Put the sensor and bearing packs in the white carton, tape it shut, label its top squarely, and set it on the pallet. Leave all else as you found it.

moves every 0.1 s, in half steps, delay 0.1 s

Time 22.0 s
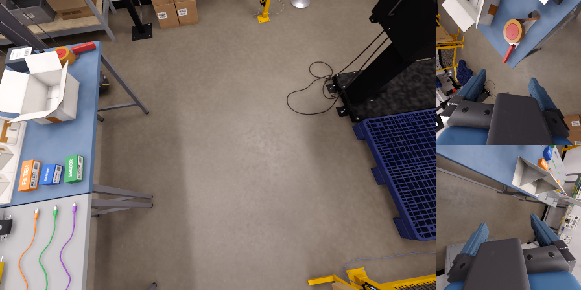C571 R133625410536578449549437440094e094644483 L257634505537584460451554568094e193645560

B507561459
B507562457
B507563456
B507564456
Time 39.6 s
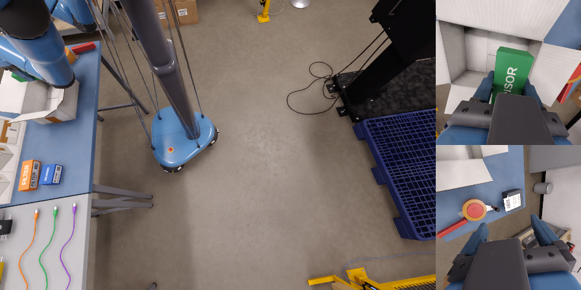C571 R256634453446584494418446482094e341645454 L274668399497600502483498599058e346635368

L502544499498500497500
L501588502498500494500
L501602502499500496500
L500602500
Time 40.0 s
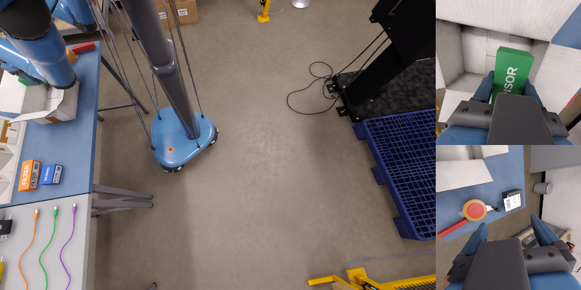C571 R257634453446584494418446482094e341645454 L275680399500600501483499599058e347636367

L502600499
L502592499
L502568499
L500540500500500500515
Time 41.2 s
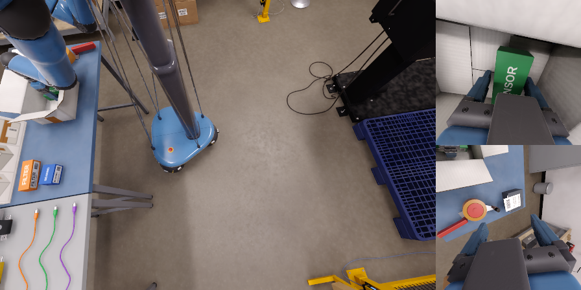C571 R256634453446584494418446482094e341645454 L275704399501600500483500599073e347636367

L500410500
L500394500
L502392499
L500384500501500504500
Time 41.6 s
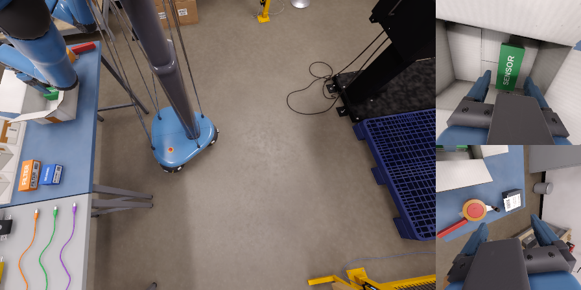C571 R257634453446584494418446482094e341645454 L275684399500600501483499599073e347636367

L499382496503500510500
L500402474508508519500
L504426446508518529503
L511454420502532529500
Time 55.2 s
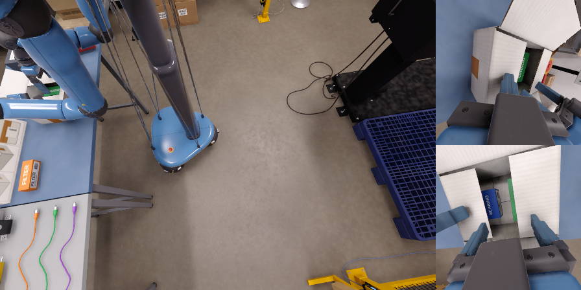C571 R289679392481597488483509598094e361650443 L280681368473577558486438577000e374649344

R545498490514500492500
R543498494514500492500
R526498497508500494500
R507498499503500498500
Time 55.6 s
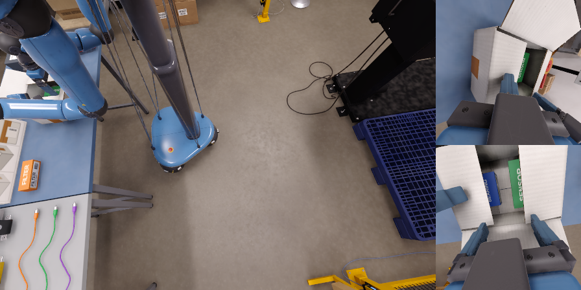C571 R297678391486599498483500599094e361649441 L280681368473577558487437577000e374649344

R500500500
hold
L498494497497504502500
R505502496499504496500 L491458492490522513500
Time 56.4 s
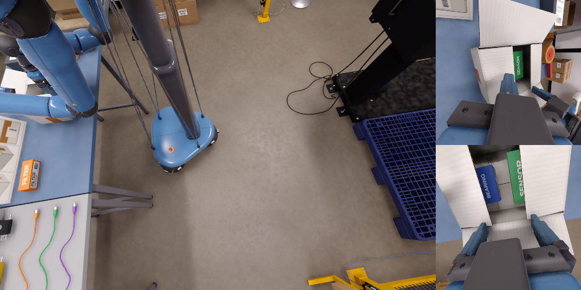C571 R299680390491600499486500599094e360649440 L272666365478583551532457585000e362645343

R501532502 L438470495467550526500
R500528500 L434474496467550526500
L431480496467550523500
L426484500470552521500
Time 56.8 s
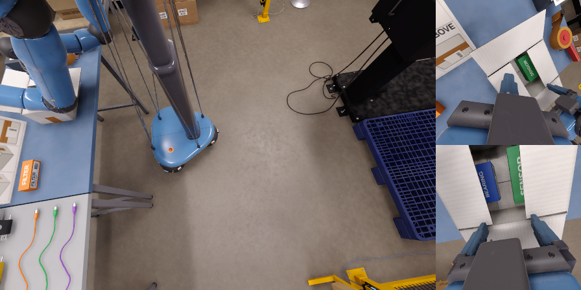C571 R299682390493600499486500599094e360649440 L258661365479591537569487571000e346637345

L421488503471554518500
L417494507474556515500
L415502511477558513500
L423512512477556510500
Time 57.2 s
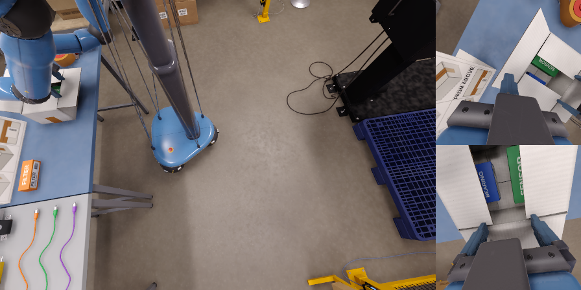C571 R299682390493600499486500599094e360649440 L240660367484595527593506535000e329624348

L436524509477548510500
L459546507488528507500
L485562504
L514550502500500503500
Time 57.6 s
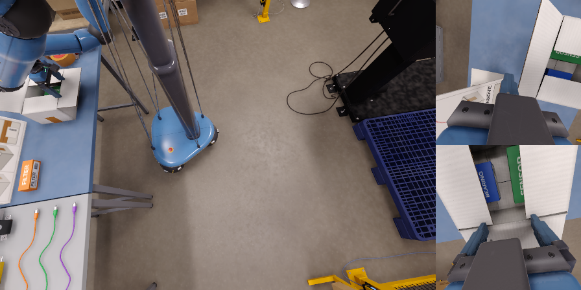C571 R299682390493600499486500599094e360649440 L233668368485596522598511517000e321615351

L532526502
L541492503500500500500
L545468505
L553466506
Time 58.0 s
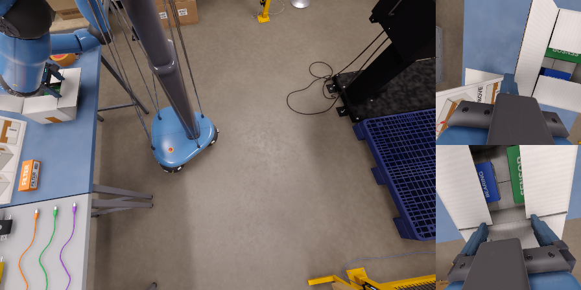C571 R299682390493600499486500599094e360649440 L243666369483596522598513517000e330624351

L559474507
L562486505
L564500503
L565514502506498498500
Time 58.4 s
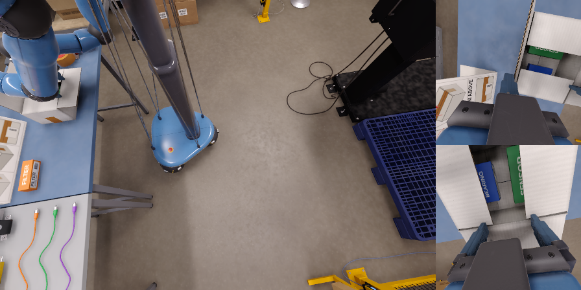C571 R299682390493600499486500599094e360649440 L255662371483596522598513517000e340633351

L562524502512498499500
L554536501520500502500
L543546499528500503500
L528558496527500502500
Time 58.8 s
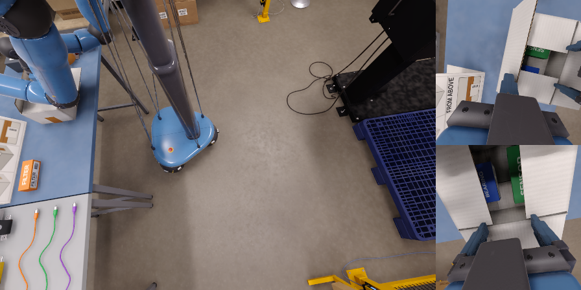C571 R299682390493600499486500599094e360649440 L268668372480591535597514519000e354642348

R498512501500500503467 L511564491521500501500
R501470504497500525500 L501560492
R507422512491500547460 L499552496504498499500
R527410515474504551460 L499530498
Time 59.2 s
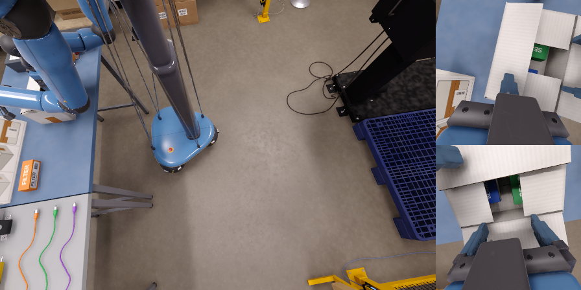C571 R300673391474597496486501599086e366651444 L269680371480587545597512520000e360645346

R548424516459506545460 L500512500
R569448517463504531460
R584472516475502520460
R577504511487500510460
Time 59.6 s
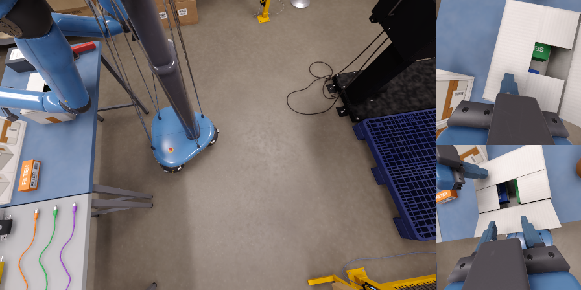C571 R315661395451583474487522597040e385650466 L269680371479587545597513521000e360645346

R562532507495500504460
R530556502
R497564500
R466534496
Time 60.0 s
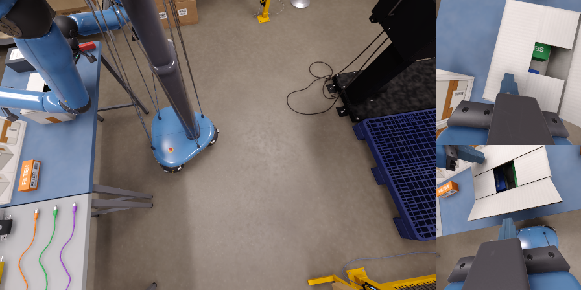C571 R321673396450582473486524596000e390647478 L269680371479587545597513521000e360645346

R448492492
R445466492
R441464490
R433474489
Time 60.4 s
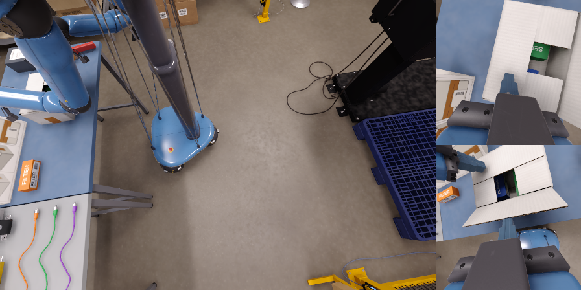C571 R312666395450582472486524596000e387649468 L269680371478587544597514521000e360645346

R427486488
R427506488
R427524488
R433542489
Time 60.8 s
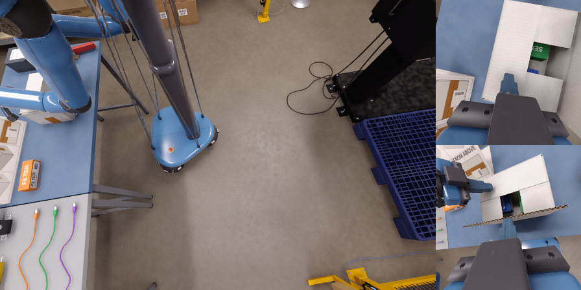C571 R297664392449582472486524596000e380651457 L269680371478587544597514521000e360645346

R437542491
R455546495
R475554497
R489554499
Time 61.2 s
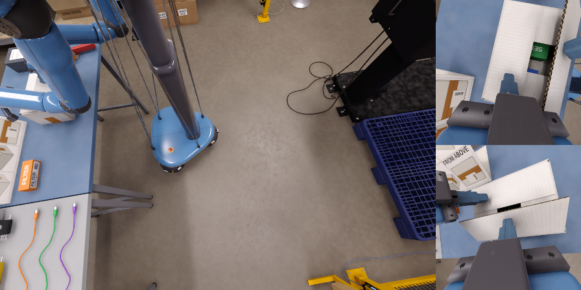C571 R287674391449582472486524596000e376651454 L269680371479587545597513521000e360645346

R497550500500500497500
R504536502
R507518502
L500512500499500498500
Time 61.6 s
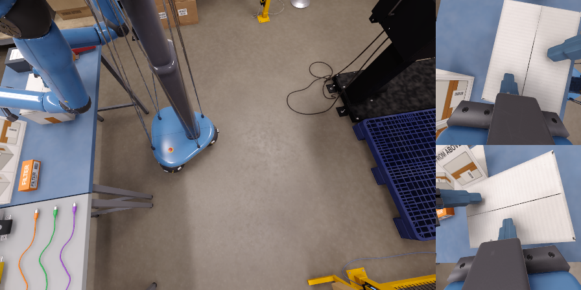C571 R286680390449581472486525596000e377651454 L269680371479587545597513521000e360645346

hold
L500508500500500497524
L499492496501500494500
L501474492499502493540
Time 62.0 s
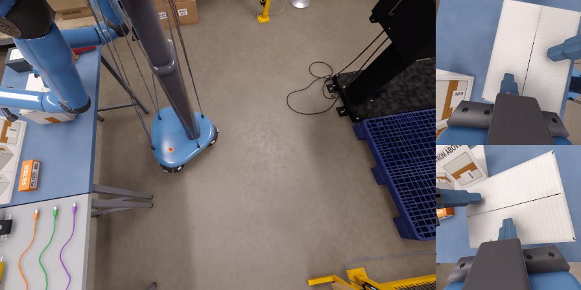C571 R286680390449581472486525596000e377651454 L269679370480587545597511520003e359644346

L509474493502502493540
L519484495502504493540
L528494496504504492536
L530498497504504492540
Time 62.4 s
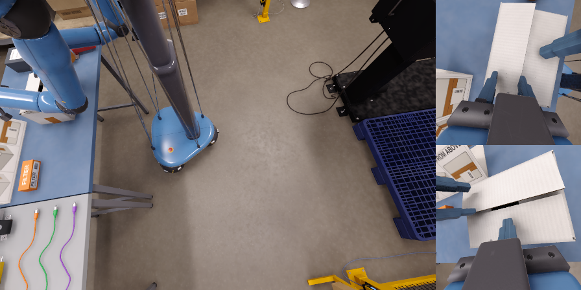C571 R286680390449581472486525596000e377651454 L274675369487587547598505518068e358644345

L530500497504504492529
L528504496504504492519
L520516497503504495500
R505506503501504494500 L514526499502502496500
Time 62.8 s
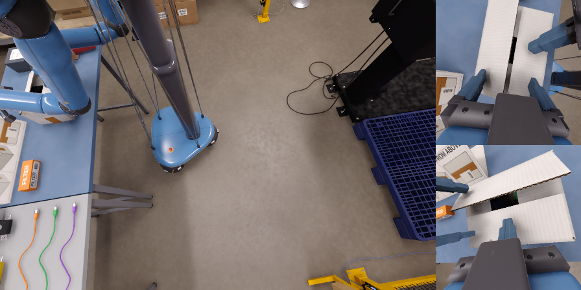C571 R286680390449581472486525596000e377651454 L279676368491586550599501515094e361645345

R504474515493528485500 L507530499
R503440533486554476500 L502528499
R497436558483566475500
R492454580483570475500 L502514499
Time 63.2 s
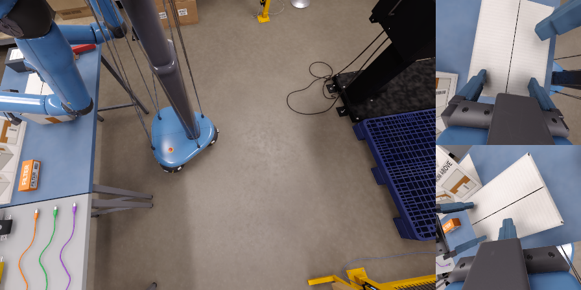C571 R286670398453586481522533592000e373651451 L279679368492586550599501515093e362645345

R489470595481570476500
R489480603483570478540
R490484604484570480540
R490486604484572480540
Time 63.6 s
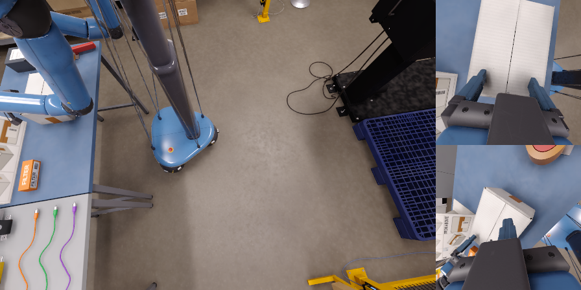C571 R283665420461592491571536561000e370651451 L279680368492586550599500515093e362645345

R489490605485572481540
R490492604486572483540
R489494603486572488532
R488498604485572494500
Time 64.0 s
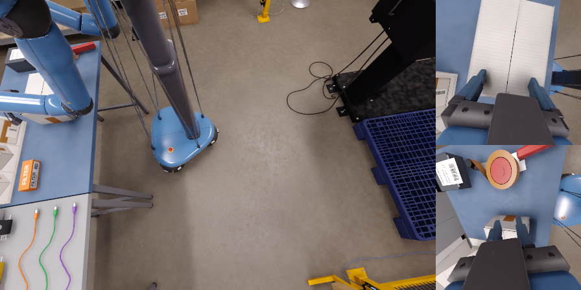C571 R281663443470595498595530510047e365651452 L279680368492586550599500515093e362645344

R488504604486572498500
R489510600488572497500
R492524593488572491500
R493540582488572484500
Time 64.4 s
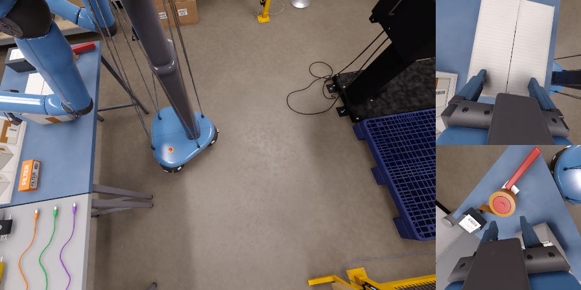C571 R278667465475597503586524456050e361650455 L279680368492586550599500515093e362645344

R497562561487574477500
R501580537486574473500
R505592516489574476500
R504590505492568481500
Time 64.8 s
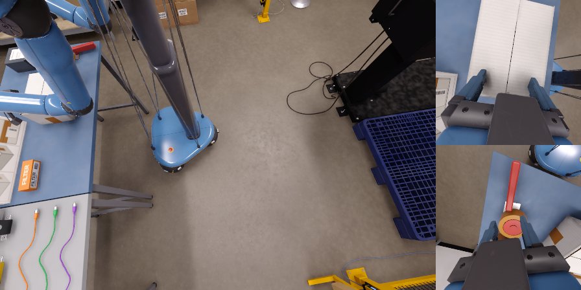C571 R278684475495600501551503414050e355649457 L279680368492586550599500515093e362645344

R503554500497540490500
R502516499500512497500
hold
hold
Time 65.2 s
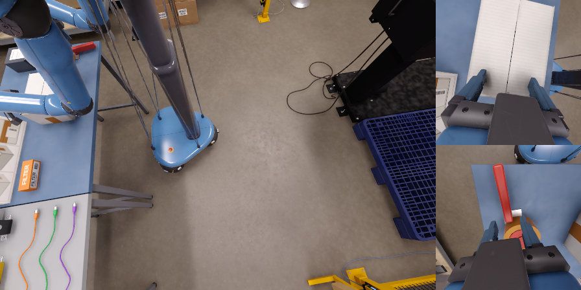C571 R279691475500600500534500406050e355649458 L279680368492586550599500515093e362645345

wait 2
R498500501 L500512500
R497500502 L498512501 B500501500
R497500505 L498512504 B500502500
R498500507 L498512507 B500504500
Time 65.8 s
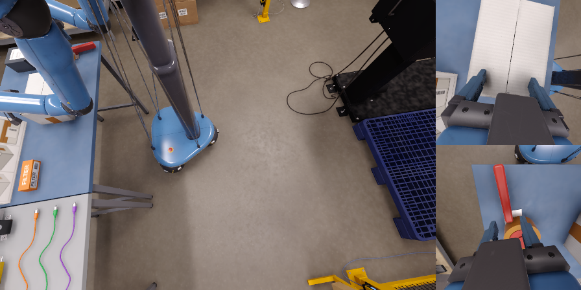C571 R279691475500600500535500406050e355649457 L279680368492586550599500515093e362645344

R496500508 L496512511 B499505500
R496500511 L496512514 B499506501
R496498514 L495512517 B499507501
R494500518500502500500 L496512518 B500508501
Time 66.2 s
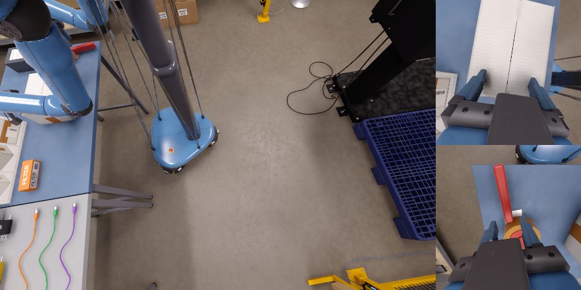C571 R279691475500600500535500406050e354649455 L279680368492586550599500515093e362645342

R493500521 L495512519 B499509501
R493500521 L494512522 B499511501
R494500522 L494512525 B499512501
R493500523 L494512525 B499512501
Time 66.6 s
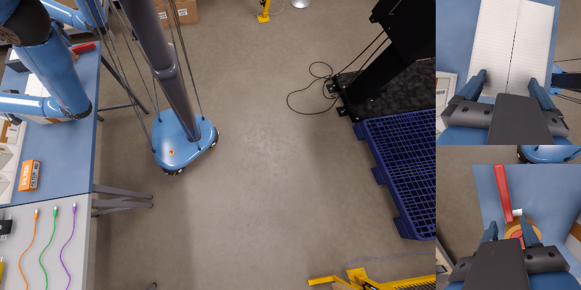C571 R279691475500600500534500406050e353648452 L279680368492586550599500515093e362645339

R491500525 L493512526 B499512501
R492500529 L492512529 B499513501
R493502531 L492512532 B499515501
R492502529 L490512533500500500500 B498515501
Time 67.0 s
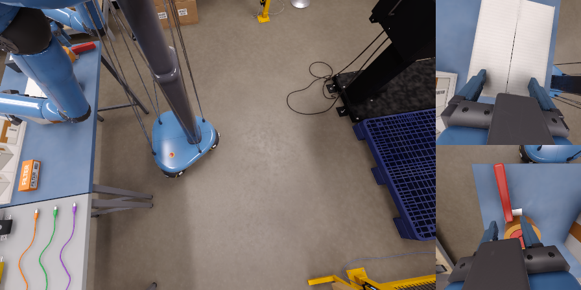C571 R278691475500600500535500406050e352647449 L279680368492586550599500515094e362644335

R491498530 L490512533 B498515501
R492500532 L492512535 B499516502
R492500535 L491512537 B499516502
R489500534500502500500 L492512535 B498516502
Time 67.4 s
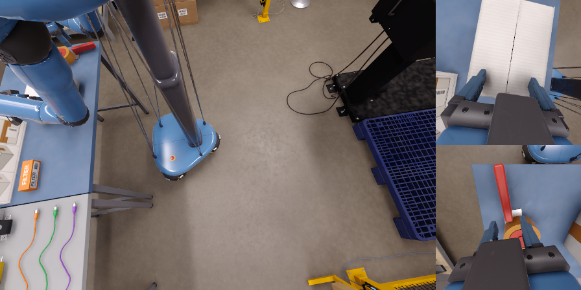C571 R278691475500600500535500406050e351646445 L279680368492586550599500515094e362643331

R490502536 L490512536497500500500 B498516501
R492500535 L492512535 B499517501
R493500533 L492512535 B499516502
R490500533 L490512536 B498516502
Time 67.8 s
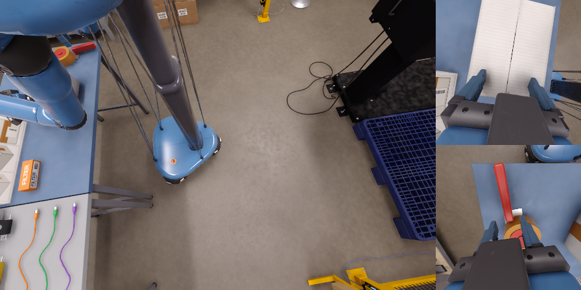C571 R278691475500600500535500406050e349644441 L279680368492586550599500515094e362641326

R490500533 L490512533 B498516501
R493500533 L492512535500500500500 B499516501
R492500532 L492512532 B499515502
R491502530 L492512532 B499514502
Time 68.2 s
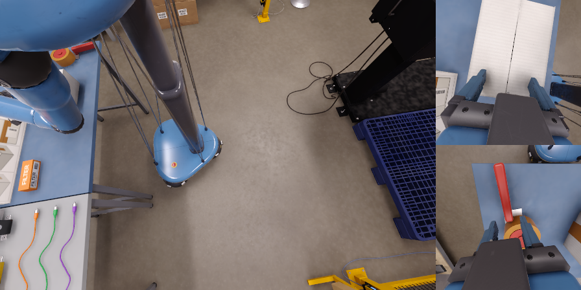C571 R278691475500600500535500406050e348642438 L279680368492586551599500515094e361640322

R491502527 L492512529 B499514501
R493502526 L491512527 B499514501
R493500526 L493512526497500500500 B498513501
R493498523500502500500 L493512523 B499511501
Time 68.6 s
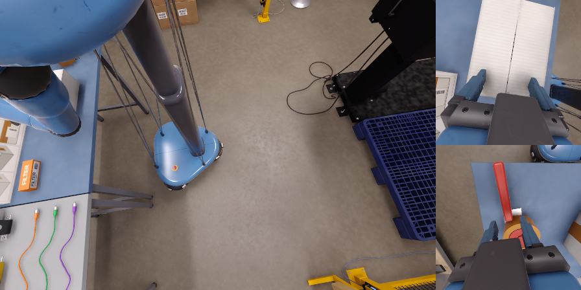C571 R278691475500600500535500406050e347639435 L279680368492586550599500516094e361638319

R494500522 L494512522 B499510501
R493502523 L495512519 B499510501
R495502519 L494512518 B499509501
R496500514 L497512515 B500508501
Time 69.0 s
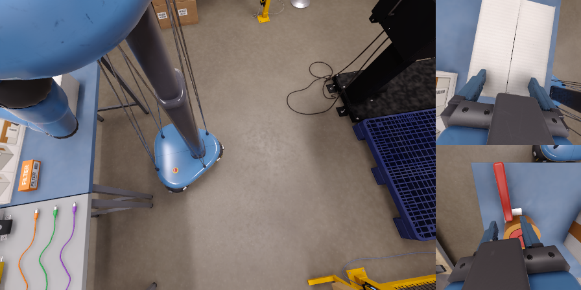C571 R278691475500600499535500406050e346638433 L279680368492586550599500516094e360636317

R494500512 L497512512 B499506501
R494500512 L497512510 B499505500
R497500510 L498512507 B500504500
R499502506 L499512506 B500503501
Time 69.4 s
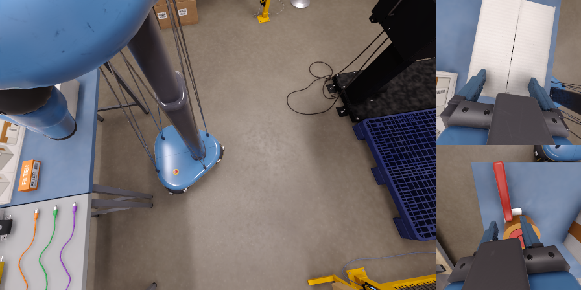C571 R278690475500600500535500406050e345636432 L279680368492586550599500516094e360635315

R497502502 B500502501
L500512500
hold
hold
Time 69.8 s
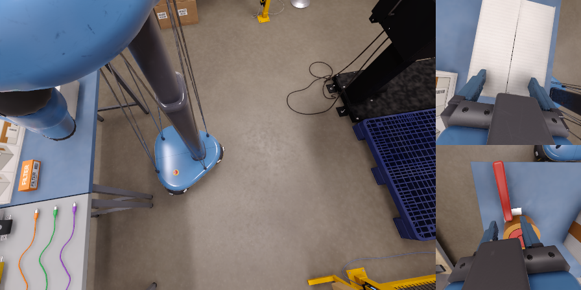C571 R278691475500600500535500406050e345636432 L279680368492586550599500516094e360635315

R501528502 L499512498500500500500
R504556502500502500500 L499522498
R506564501 L499524498
R502560503
